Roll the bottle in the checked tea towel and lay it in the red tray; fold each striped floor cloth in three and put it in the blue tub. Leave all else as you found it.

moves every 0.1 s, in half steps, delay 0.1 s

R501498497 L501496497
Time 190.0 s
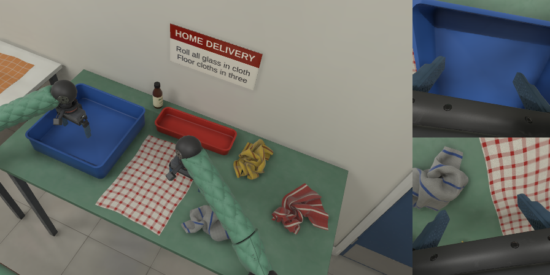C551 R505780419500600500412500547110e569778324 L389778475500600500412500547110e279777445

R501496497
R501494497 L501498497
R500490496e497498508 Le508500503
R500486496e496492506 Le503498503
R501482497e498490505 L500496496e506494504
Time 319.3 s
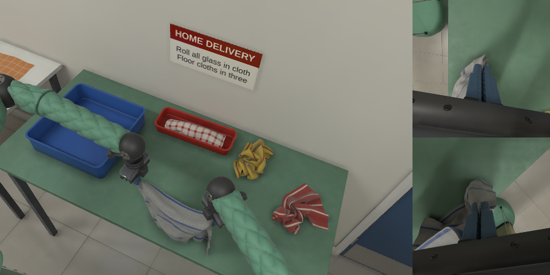C551 R530775378500600499553499415003e581718262 L459776415500600500547500588003e341712459

R472516533 L472516533
R472512539 L470512540
R473512541 L474512543
R477512541 L477514541
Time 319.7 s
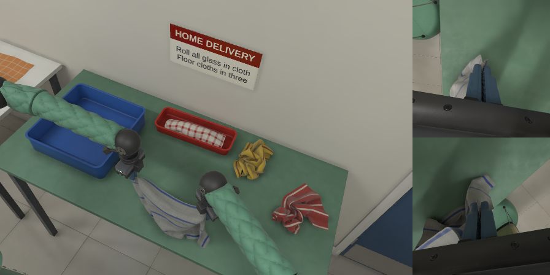C551 R524779385500600499553499415003e581719272 L453780423500600500547500588003e334714459

R483514539 L483514539
R491516536 L491516536
R496516534 L495516532
R500516532e495506541 L500518532
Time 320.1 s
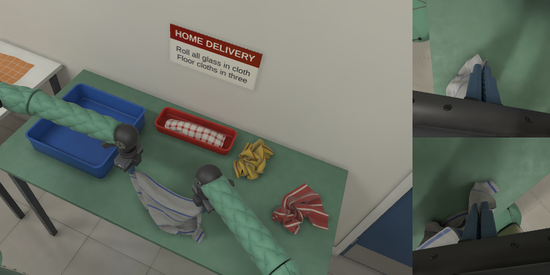C551 R522783394500600499553499415003e581721281 L451784431500600500547500588003e328717459

R501518534e493506543 L501518534e505508502
R503518535e493512542 L503520535
R504520537e492514544 L505520539
R505522539e492512544 L506522538
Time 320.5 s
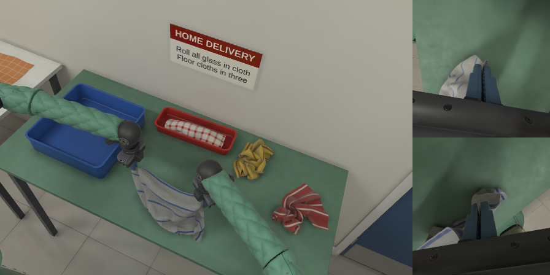C551 R523788402500600499553499415003e580723288 L452788439500600500547500588003e328718459

R508524538 L506524538
R508518538 L510520537
R510520537 L509520535
R510520537 L510520537
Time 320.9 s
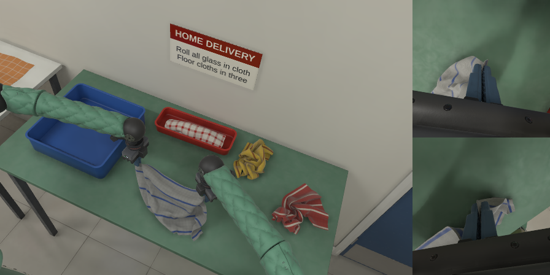C551 R525793410500600499553499415003e578725295 L454794447500600500547500588003e329721459

R511520539 L511522539
R512518536 L510520537
R511520534 L512520536
R513520533 L514520535
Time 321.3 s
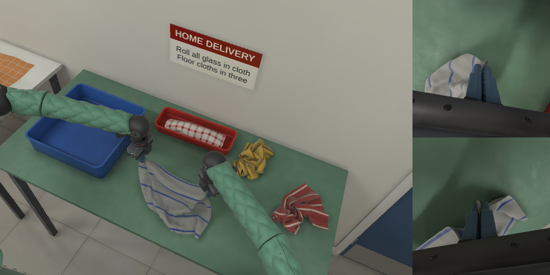C551 R528798418500600499553499415003e577727302 L457799456500600500547500588003e331724459

R512518536e486510542 L513520533e526514501
R512518536 L511518534e528514500
R513518533 L511518534e528516500
R513518533 L513518533e530520499
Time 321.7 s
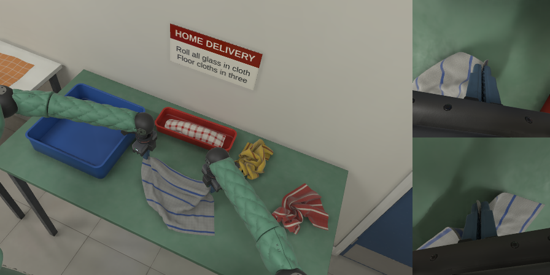C551 R532803426500600499553499415003e575729308 L461803464500600500547500588003e335726459

R514518535 L514518535e534518499
R514516535 L514516535
R513520533 L514518535
R515516533 L516518535
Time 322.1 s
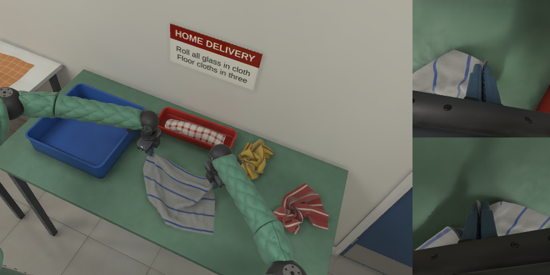C551 R535808434500600499553499415003e573731314 L464808471500600500547500588003e339728459

R513516533 L515518533
R512514532 L512514530
R512512525 L510512526
R507508519 L507508519
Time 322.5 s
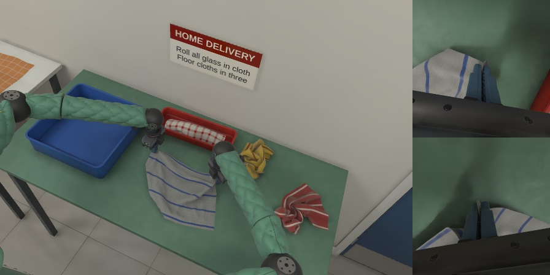C551 R539812441500600499553499415003e570734319 L468812479500600500547500588003e344731458

R504504511 L504504511
hold
hold
hold
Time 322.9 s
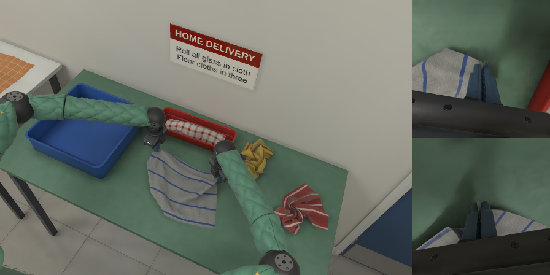C551 R540814443500600500553500415003e569735321 L469814481500600500547500588003e346732458

hold
hold
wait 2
R497498499500506496500 L497498499
R498498501501512491500 L497500499
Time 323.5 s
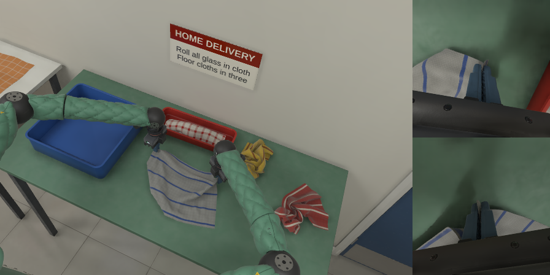C551 R540814443500600499553500415003e569735321 L469814481500600500547500588003e346732458

R498500501501518487500e486498531 L497502499
R500502500500524483500 L497504499
R498502501499526481500 L498504501
R498504501499528481500 L498504501
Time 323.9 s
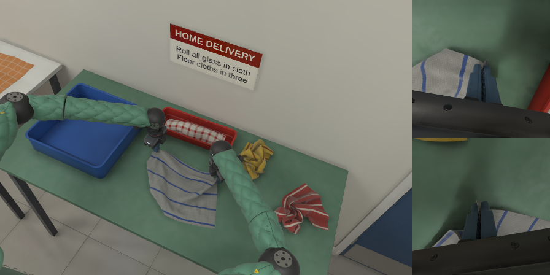C551 R540815443509600499541496409003e568733323 L469815481500600500547500588003e346733458

R500504500501528480500 L497504499
R501502497501526480500 L497504499
R499502498499526481500 L497504499
R497502499498528479500 L497504499
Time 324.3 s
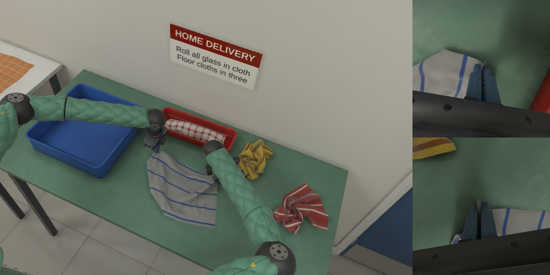C551 R541816444522597496521491403003e566733328 L469816481500600500547500588003e346733458

R499502498500528478500 L497504499e521508498
R499502498501528480500 L498504501
R499502498501528480500e474506543 L500502500
R499502498499526481500 L499504498
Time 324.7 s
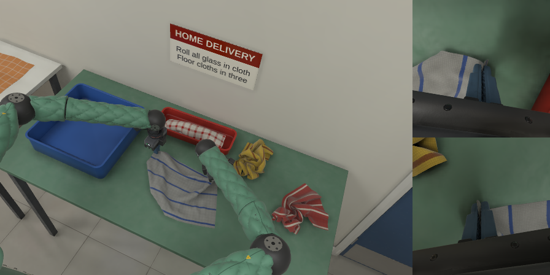C551 R541817444535593490499489401003e563733333 L469818481500600500547500588003e347733458

R497500499499526481500 L497504499
R499502496501528480500 L497504499
R497502497501528480500 L497504499
R499502496499526481500 L499504498
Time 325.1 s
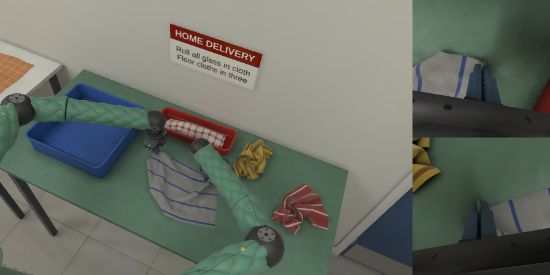C551 R541819443545587481477491403003e560733339 L469819481500600500547500588003e347734458

R499500498500522485500 L499502498
R497498499500516489500 L499500498
R499498496500508494500
hold
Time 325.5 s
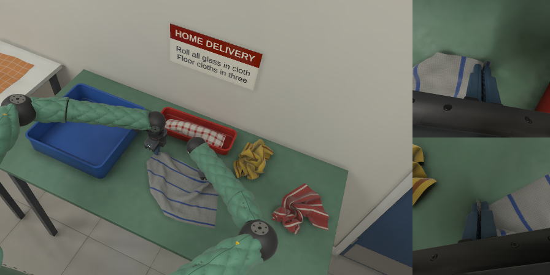C551 R541819443551582474461494408003e556735344 L469820481500600500547500588003e347735458

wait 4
R499498498
hold
hold
hold
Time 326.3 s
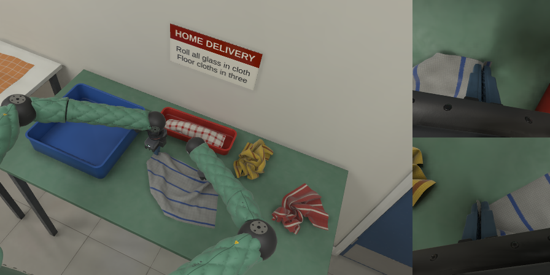C551 R541820443551582473460495408003e556735344 L469821481500600500547500588003e347735458

R499496498500502500514 L497496499500498500515
R499496498500502500510 L498496501500498500507
R499498498500500500500
hold
R497496499500500500497
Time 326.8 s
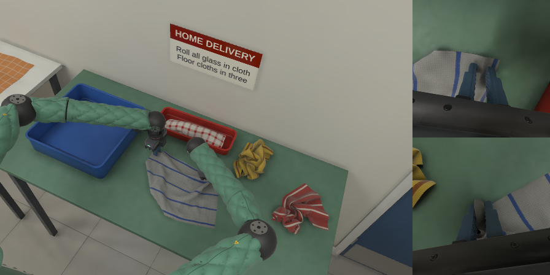C551 R542820443551582473460494409013e556735344 L469820482500600500546500589009e348735458

hold
hold
hold
R499496498500500500527 L499496498500500500518
L500494500
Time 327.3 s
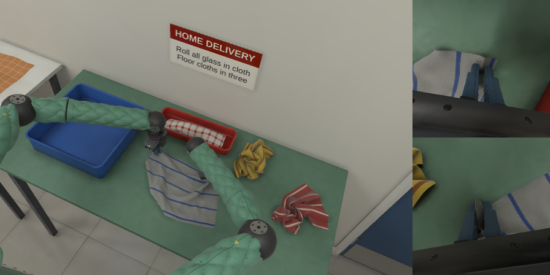C551 R541820443551582473460494409010e556735344 L469820482500600500546500589009e348735458

R499494498501500502540 L500492500500500500527
R497492499503500503523 L499490498
R496484500504500505500e496498506 L499482498
R492472501506500510500 L499468498
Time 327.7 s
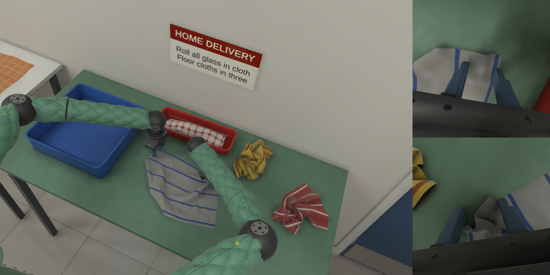C551 R541819443550583474460495408055e556735344 L469819482500600500546500589040e348734458

R491454504508500514500 L501452497
R488438503508500516500 L502436495e513478501
R486436503508500514500 L502434495500500500503e513476501
R489444504504500511500 L501442497e515484500
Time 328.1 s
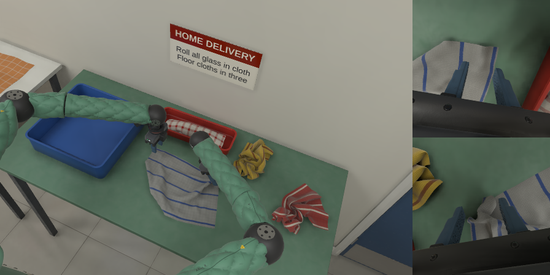C551 R539809444541589479461496408055e559731340 L470809481500600500546500589040e347730458

R491464504503500507500 L499464498e517492500
R494482502 L500482500e519502499
hold
hold
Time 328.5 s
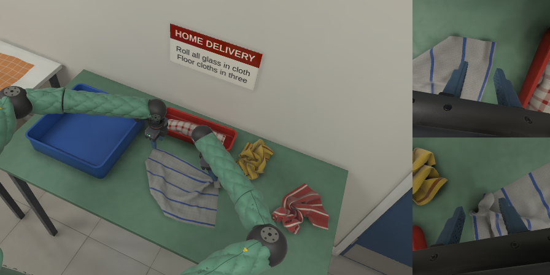C551 R538803445537591480461496408055e561729338 L471802481500600500546500589043e347726459

hold
hold
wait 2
R499490492502500506500 L498498501500508500500
R499482486505500513500 L498498501500516500500
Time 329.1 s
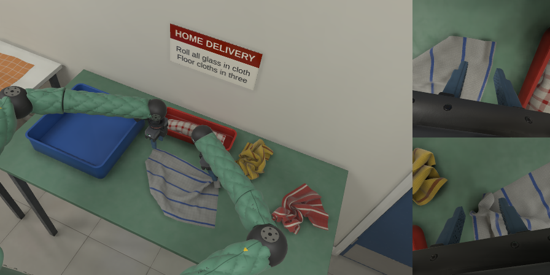C551 R538803445537591480461496408055e561729338 L471802481500600500546500589043e347726459

R500472478511502522500 L501498502502526499500
R500466472515502526500 L501498502501532497500
R501462470515502528500e527502449 L501498502500534500500
R499462470514502531503 L500500504500536500500
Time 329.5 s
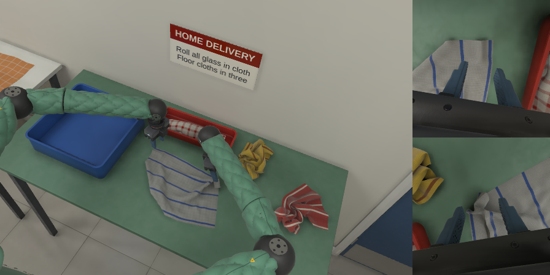C551 R538798441524596487460497408055e566729328 L471803482500600500561500579043e347726459

R499464475514502529500 L501500504500534500500e523508498
R499464475514502529500 L500502504500534500500
R497462475514502531500 L500502504500536500500
R498464473514502529500 L499506503500534500500
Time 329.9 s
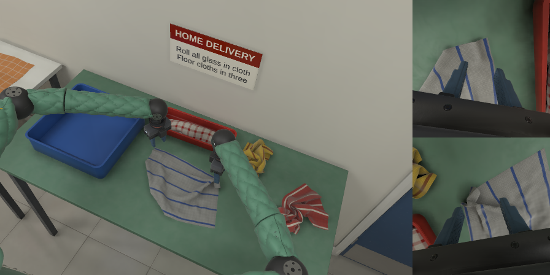C551 R539790435502600498460499409058e573728314 L472803483500600500580500561043e348726459

R496464474514502529500 L499504503500534500500
R499464475514502531500 L499504503502536499500e521506498
R499464475514504531500 L499504503501536497500
R499464475514502529500 L499504503500534500497
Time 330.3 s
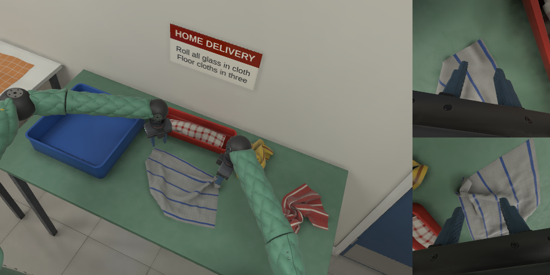C551 R539783430480598508459499409058e577731301 L472805484500600500593500538043e349727458

R497462475515502528500 L496508501500534500500
R498462477515502528500 L498508501500534500500
R499462475514502531500 L498510501500534500500
R499462475514502531500 L498510501500536500500
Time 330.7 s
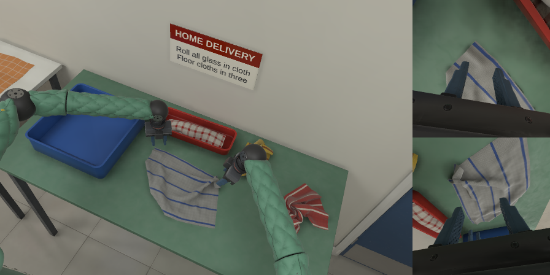C551 R539776425461590519457501410058e579734288 L472807485500600500599500513040e349728458

R499464475514502529500e503514464 L498510501500536500500e520510496
R499464477514502529503e501516465 L498512501500534500500
R499462477514502531500e500518468 L497512499502534499500
R501462474514502531500 L497516499501534497500
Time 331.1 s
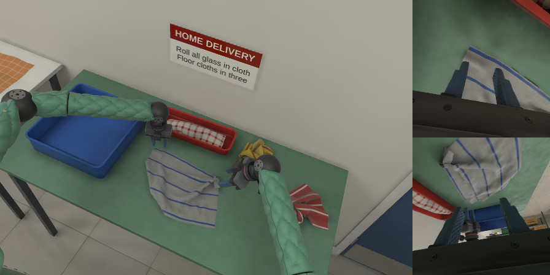C551 R539769420443577529455500411058e580736277 L472810485500600500599500486040e350729458

R501460474515502528500 L497528499499530498500
R501462476515502528500 L497538499500526500500
R502472482511502523500 L497538499500520500500
R499482487506500515500 L498528501500510500500
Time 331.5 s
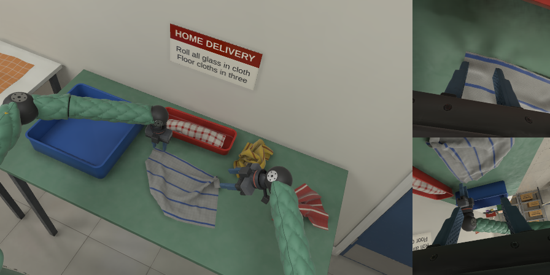C551 R540761414429559538454501411061e580739267 L472816485500600500593500464040e350732458

R495488493504500509500 L496520501500504500500
R496492495 L496518500
R497494497501500504500 L497510497
R497494497501500504500 L497502497
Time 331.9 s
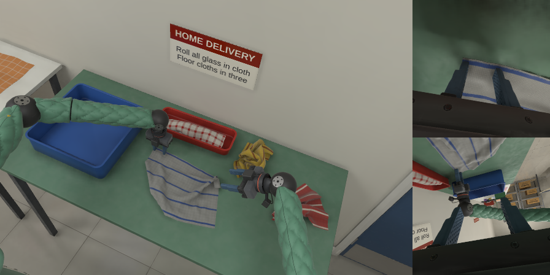C551 R540759413424552540453500412061e580740264 L472822485500600500591500459040e351736457

L497502499
hold
hold
hold
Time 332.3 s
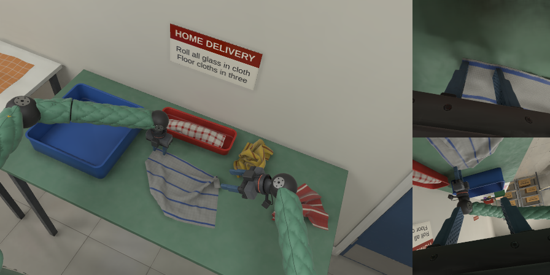C551 R540759412423550540453500412061e580740263 L472822485500600500591500459040e351736457

hold
hold
R496496500
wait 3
L499502498500500500494
hold
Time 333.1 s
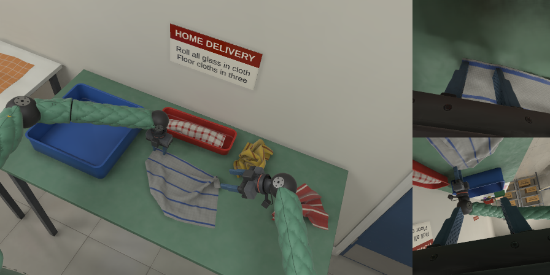C551 R540759413423550540453499412061e580740264 L472822485500600500591500459040e351736457

L501502497500500500493
L501502497500500500493
L500502496
L500502496500500500493
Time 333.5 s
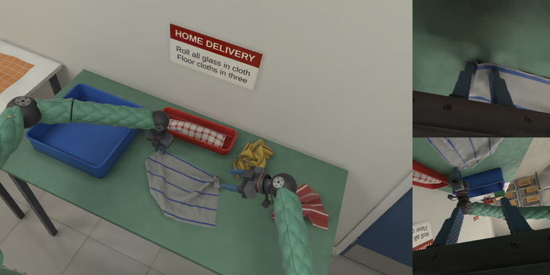C551 R540759413423550540453499412061e580740264 L473822485500600500591500459027e352736457

hold
L501502497499500498493
L501502497
L500502496500500500495
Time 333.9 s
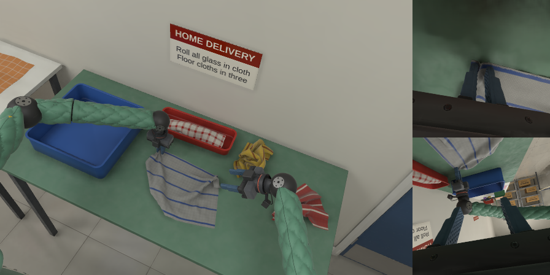C551 R540759413423550540453499412061e580740264 L474822484500600500591500459013e352736457

hold
L501502497500500500497e520504496
L501502497
L501502497500498500497
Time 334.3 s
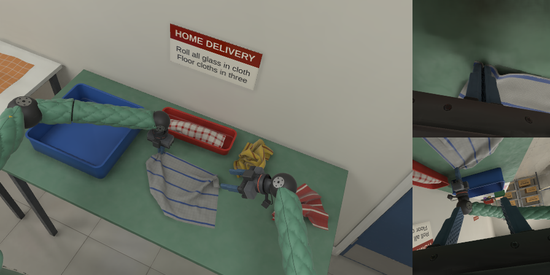C551 R540759413423550540453499412061e580740264 L474822484500600500591500459003e353736457

hold
hold
L499502498500500500504
hold
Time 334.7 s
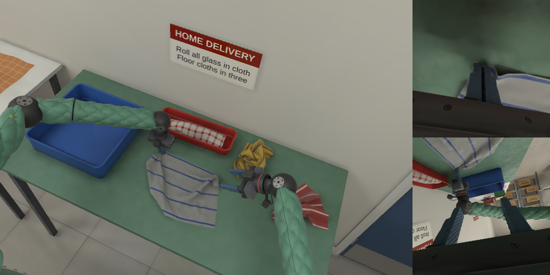C551 R540759413423550540453499412061e580740264 L474822484500600500592500460002e353735457

hold
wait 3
L497496497
L499488496500496500500
L498474494500492500500
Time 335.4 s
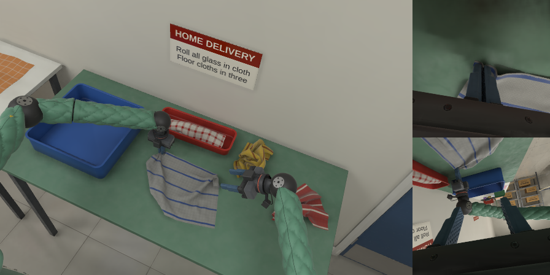C551 R540759413423550540453499412061e580740264 L474822484500600500592500460003e353735457

L499460492500490500500
L497446488500486500500
L499434487500482500500e509476501
L499424487499480498500e507470502
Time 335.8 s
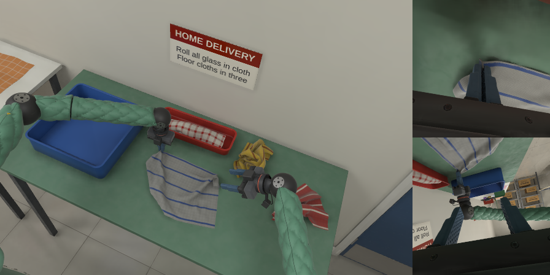C551 R540759413423550540453499412061e580740263 L475813482500600500595500468003e352732458

L500420483500478500500e509472501
L499420481500478500500e509472501
L500422478500478500500e511470500
L503420480500474500500e513470499
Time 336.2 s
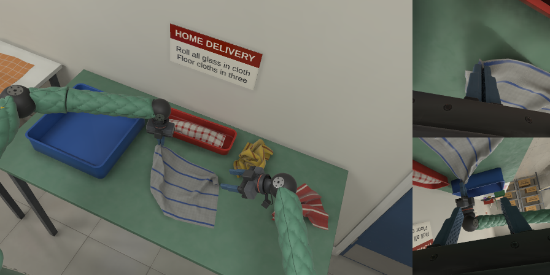C551 R540759412423550540453499412061e580740263 L475797479500600501599500484003e350724458

L503420475498474501500e517470500
L504426473498474501500e521472498
L505422470500472500500
L507422469500472500500
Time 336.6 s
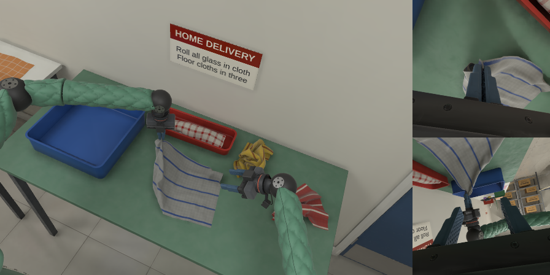C551 R540759413423550540453499412061e580740263 L477781473500600500600500504003e350716459

L508424467500472500500
L509424464500472500500e522468496
L508426465498472501500e524466495
L508422465497472499500e524468495
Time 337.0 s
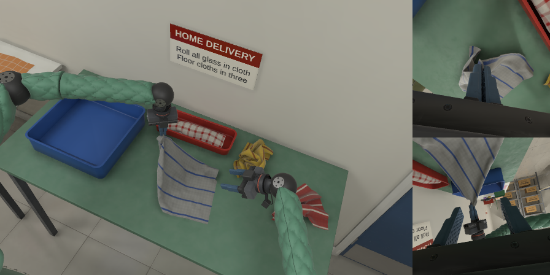C551 R540759413423550540453499412061e580740263 L479765466500600501597500524003e351708458

L505426464500472500500e526472494
L503422464500472500500e523466493
L504424466500472500500
L500422468500472500500
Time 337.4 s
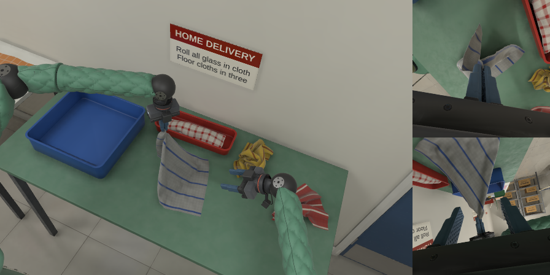C551 R540759413423550540453499412061e580740264 L480749459500600500590500544003e352699457

L498424468500472500500
L495420472500472500500e516464492
L491424478498472501500e513462490
L487422479497472499500e509462490
